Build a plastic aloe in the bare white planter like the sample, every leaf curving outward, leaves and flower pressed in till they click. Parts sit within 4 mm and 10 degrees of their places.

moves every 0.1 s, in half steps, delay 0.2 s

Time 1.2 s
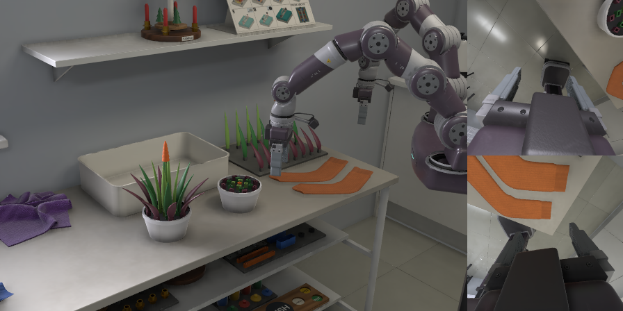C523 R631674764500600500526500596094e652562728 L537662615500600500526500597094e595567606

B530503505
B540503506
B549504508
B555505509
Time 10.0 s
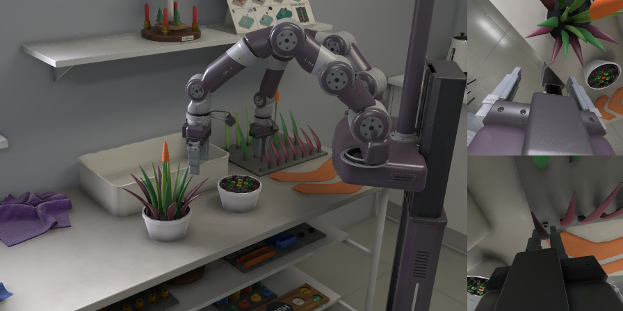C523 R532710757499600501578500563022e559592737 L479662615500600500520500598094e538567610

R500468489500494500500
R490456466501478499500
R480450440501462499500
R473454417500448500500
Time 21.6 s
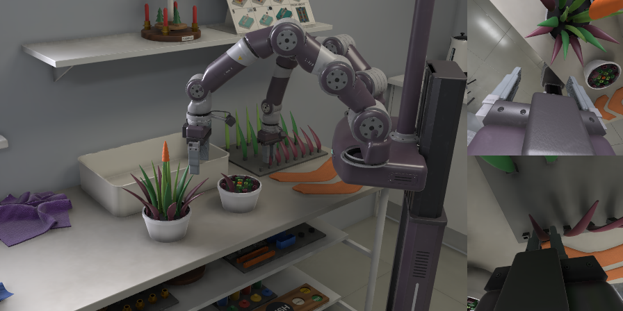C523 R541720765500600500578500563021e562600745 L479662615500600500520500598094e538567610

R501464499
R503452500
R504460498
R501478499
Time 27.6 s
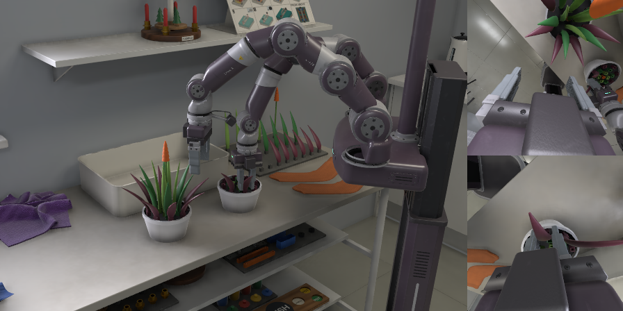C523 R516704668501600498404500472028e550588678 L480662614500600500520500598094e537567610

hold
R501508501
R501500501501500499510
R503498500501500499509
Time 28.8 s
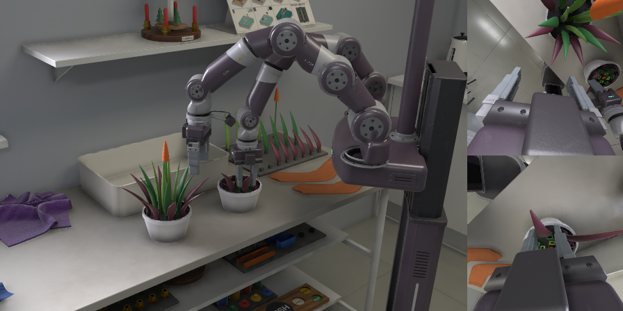C523 R516698670501600498403500477037e553582680 L479662614500600500520500598094e538567610

R528464584501564499500
R531478595501574499500
R533488597500576500500
R534494598501576499500
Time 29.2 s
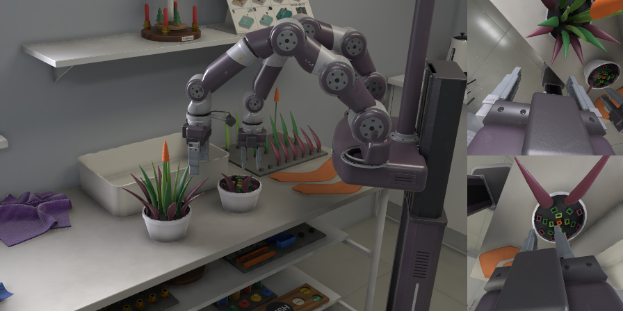C523 R521689686500600498402500522037e558573690 L479662614500600500520500598094e538567610

R533496599501576499500
R533498599503574500500
R536500599503576500500
R534500598501576499500
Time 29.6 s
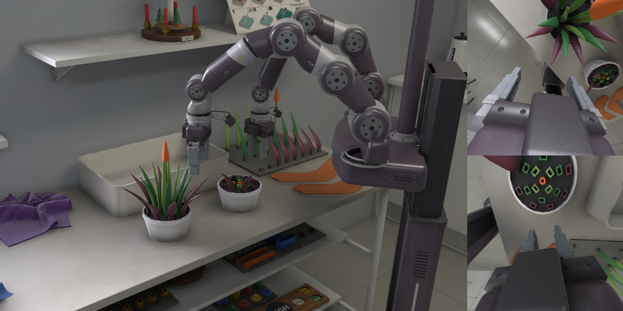C523 R528689707499600498430501571037e561570703 L479662614500600500520500598094e538567610

R533498599501576499500
R534498598501574499500
R534498598501574499500
R533498597503574500500
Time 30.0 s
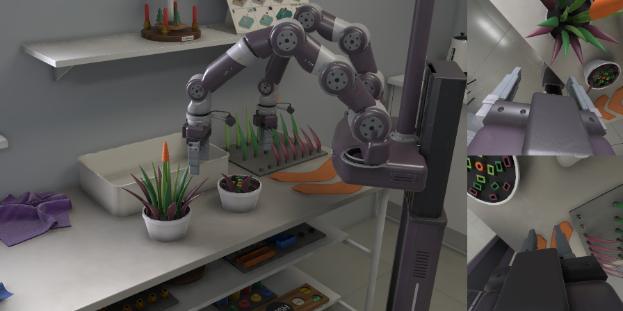C523 R536689728499600499479501598037e566570716 L479662614500600500520500598094e538567610

R533498599503576500500
R534500601501576499500
R534504598501576499500
R534508598501574499500
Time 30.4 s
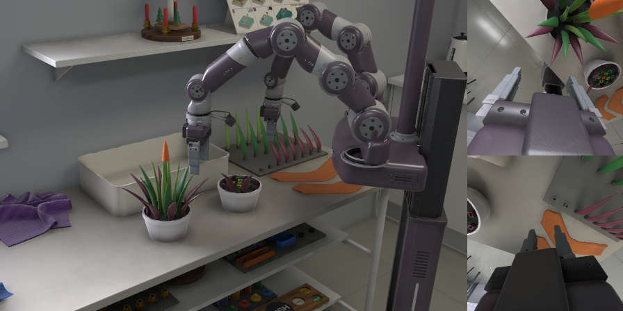C523 R543688749499600499535501594037e571571729 L479662614500600500520500598094e538567610

R533514594501568499500
R528526578501548499500
R522536556501528499500
R512536531503512500500
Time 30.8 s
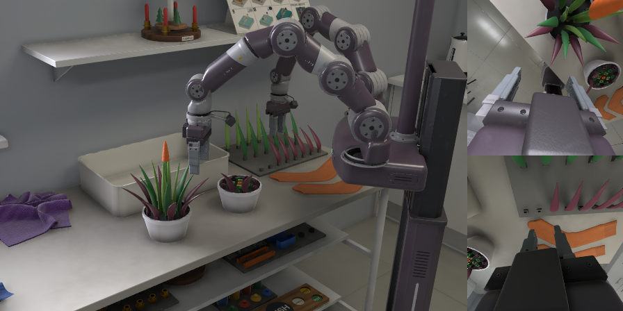C523 R549692769500600499574501567037e574577741 L480662615500600500520500598094e538567610

R505530510503504500500
R503518500
hold
hold
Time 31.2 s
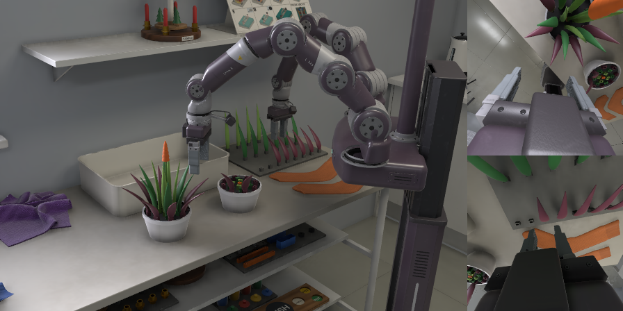C523 R551699773500600499578500563037e573582745 L479662615500600500520500598094e538567610

hold
hold
hold
R500498497
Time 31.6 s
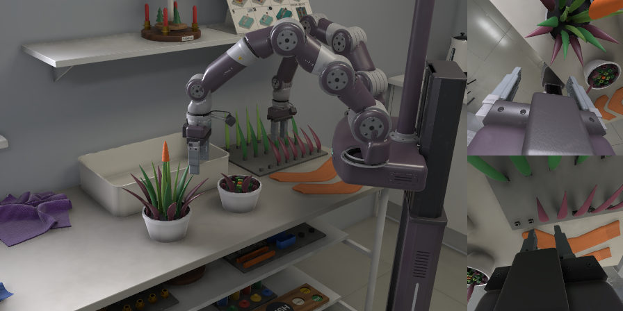C523 R551699773500600500578500563037e573582745 L480662615500600500520500598094e538567610

hold
R500498497
hold
hold
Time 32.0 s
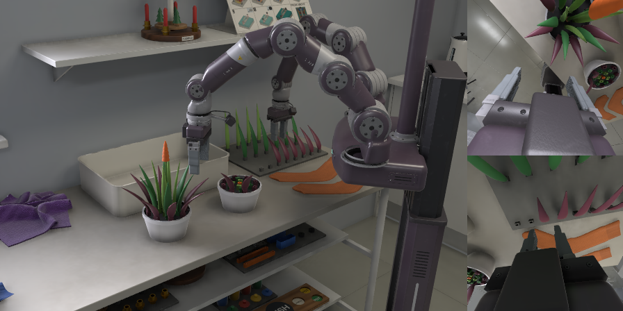C523 R550699773500600500578500563037e573582745 L479662615500600500520500598094e538567610

R501510499
R501524499
R501548499
R501568499
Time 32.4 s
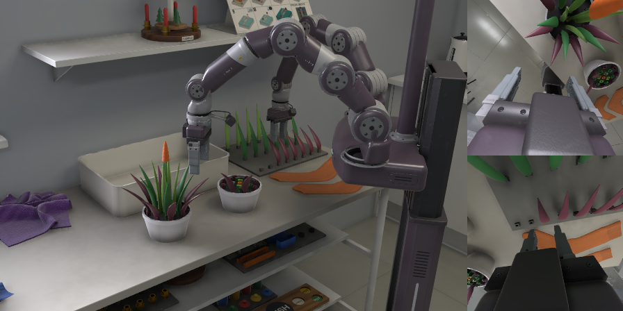C523 R550702773500600500578500563037e572584746 L480662615500600500520500598094e538567610

R503572500
R504566498
R503546497
R503526497
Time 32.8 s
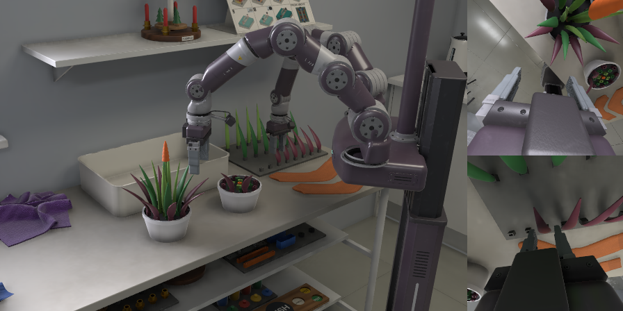C523 R550717773500600499578500563037e569597750 L479662615500600500520500598094e538567610

R503508497
R501500499
hold
R500498500500500500463
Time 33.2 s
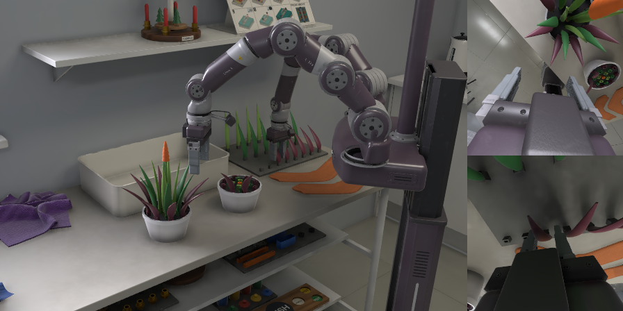C523 R551720773500600500578500563037e568600751 L480662615500600500520500598094e538567610

hold
R501498499
hold
R501494499501500501500
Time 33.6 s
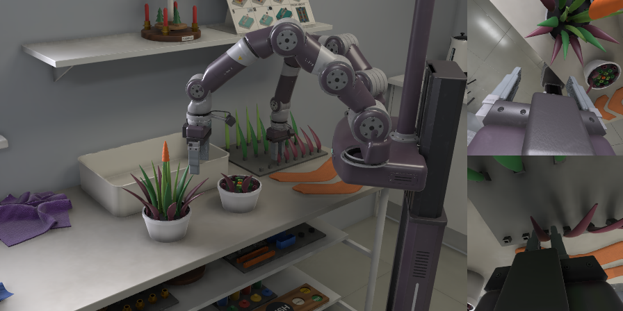C523 R550720773500600500578500563022e568600751 L480662615500600500520500598094e538567610

R501488499503500503500
R501474499503500503500
R503456497
R503454497
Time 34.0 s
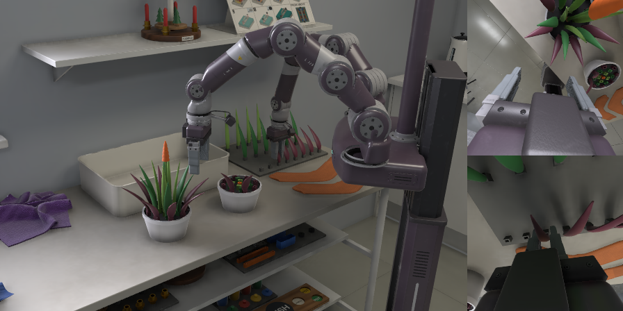C523 R550718773499600501578500563021e569597750 L479662615500600500520500598094e538567610

R503468497
R501484499
hold
hold
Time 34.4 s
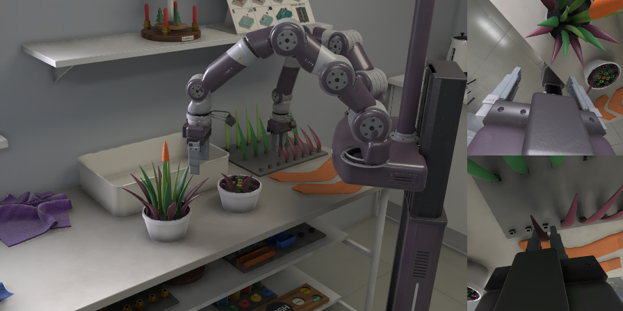C523 R551711772499600501578500563021e571591748 L480662615500600500520500598094e538567610

hold
hold
R498482496
R493466488500498500500
